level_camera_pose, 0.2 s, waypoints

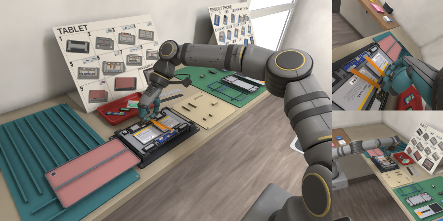R -36 411 538, 3 100 -2, -72 1 -69, 0, tips 15 30 90, 16 46 91, 6 37 57. Base. Camera 1303, 2 57 82, 100 -4 0
R491603384503600498428501431000t500500500i500500500m500500500 B500500500

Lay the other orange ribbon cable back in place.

R488605381503600497427500431000t501503499i501497499
